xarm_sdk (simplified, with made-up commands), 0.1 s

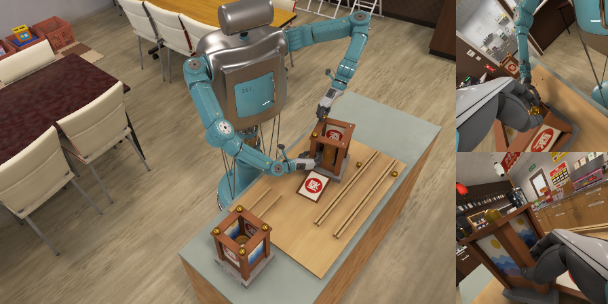R 433 120 932, -56 75 -34, 80 60 -1, 18, tips 16 30 124, 20 62 125, 5 64 125. L 356 223 1056, 0 0 -100, -37 93 0, 17, tips 16 -32 124, 24 -63 125, 7 -65 124. Base. Camera 1279 -565 2101, -65 22 -73, 42 90 -10
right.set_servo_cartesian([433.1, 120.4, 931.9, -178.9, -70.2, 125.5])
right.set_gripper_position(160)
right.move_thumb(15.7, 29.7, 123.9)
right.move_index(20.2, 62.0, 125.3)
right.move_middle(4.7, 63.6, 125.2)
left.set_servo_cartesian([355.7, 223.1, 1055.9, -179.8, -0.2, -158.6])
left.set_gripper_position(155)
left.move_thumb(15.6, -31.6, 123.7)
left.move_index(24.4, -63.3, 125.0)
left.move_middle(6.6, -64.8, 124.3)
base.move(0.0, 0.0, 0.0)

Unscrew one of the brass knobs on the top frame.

right.set_servo_cartesian([432.8, 120.7, 932.4, -178.7, -70.2, 125.4])
right.set_gripper_position(29)
right.move_thumb(19.3, 49.6, 117.0)
right.move_index(20.0, 48.1, 120.2)
right.move_middle(4.9, 56.3, 122.1)
left.set_servo_cartesian([355.7, 223.0, 1055.8, -180.2, 0.0, -165.1])
left.set_gripper_position(142)
left.move_thumb(15.1, -31.0, 123.7)
base.move(0.1, -0.1, 0.0)
